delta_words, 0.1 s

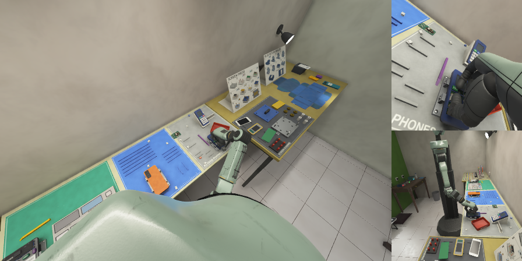R 144 765 505, -6 99 9, -54 -11 84, 4, tips 22 40 128, 24 73 131, 8 53 88, -13 49 79. Base. Head 40 52. Camera 805, 0 78 62, 100 0 0

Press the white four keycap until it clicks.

R left 1 down 20 near 1 tipaway 0 open 1t500499501i500500500m500500501r500500500 B500500500
